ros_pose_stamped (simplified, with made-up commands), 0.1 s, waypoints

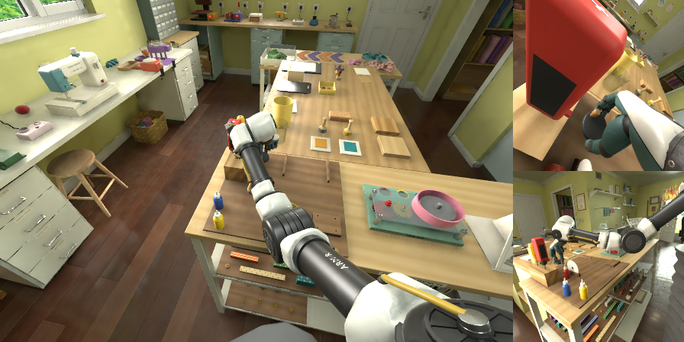R 666 -309 84, 0 0 -100, 82 -57 0, 50, tips 15 12 125, 24 77 125, 6 77 125, -10 40 58, -21 40 53. Base. Head -23 42. Camera 77 -35 617, 67 -29 -69, -39 -92 0
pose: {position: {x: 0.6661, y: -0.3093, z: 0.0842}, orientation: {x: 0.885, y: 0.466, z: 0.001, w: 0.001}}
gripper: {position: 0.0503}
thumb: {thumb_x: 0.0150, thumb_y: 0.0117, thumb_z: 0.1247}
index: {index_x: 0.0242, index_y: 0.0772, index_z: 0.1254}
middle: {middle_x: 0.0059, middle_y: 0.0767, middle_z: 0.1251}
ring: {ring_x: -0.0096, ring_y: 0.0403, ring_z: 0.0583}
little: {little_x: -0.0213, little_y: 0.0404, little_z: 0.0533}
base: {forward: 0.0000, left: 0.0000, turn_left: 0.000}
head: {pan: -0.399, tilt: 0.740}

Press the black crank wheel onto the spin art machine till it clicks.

pose: {position: {x: 0.5831, y: -0.4099, z: 0.0982}, orientation: {x: 0.935, y: 0.355, z: -0.001, w: 0.002}}
gripper: {position: 0.0362}
thumb: {thumb_x: 0.0172, thumb_y: 0.0455, thumb_z: 0.1166}
index: {index_x: 0.0227, index_y: 0.0608, index_z: 0.1217}
middle: {middle_x: 0.0053, middle_y: 0.0595, middle_z: 0.1201}
ring: {ring_x: -0.0102, ring_y: 0.0435, ring_z: 0.0554}
little: {little_x: -0.0214, little_y: 0.0416, little_z: 0.0506}
head: {pan: -0.395, tilt: 0.735}
